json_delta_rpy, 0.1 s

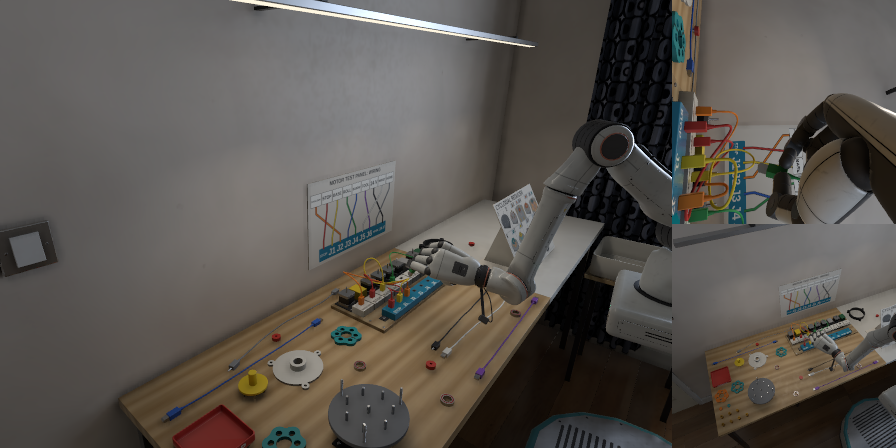R 694 265 160, 90 -34 -27, 43 74 51, 0, tips 25 51 154, 27 79 157, 9 64 89, -15 61 79, -31 60 72. Base. Camera 211 1317 717, 56 -75 -35, -80 -60 1

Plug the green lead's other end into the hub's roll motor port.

{"arm": {"position": {"x": 2.9, "y": -2.1, "z": 1.5}, "rotation": {"roll": -2.7, "pitch": -0.5, "yaw": -5.5}}}
